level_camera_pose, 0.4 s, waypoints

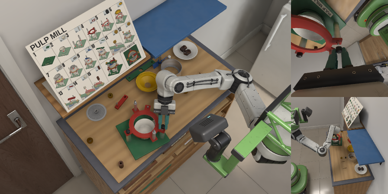R 84 1201 593, -4 82 -58, 100 0 -7, 17. Base. Camera 1359, 0 85 53, 100 0 0
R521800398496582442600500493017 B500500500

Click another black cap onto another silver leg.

R521803398495581442600501493000
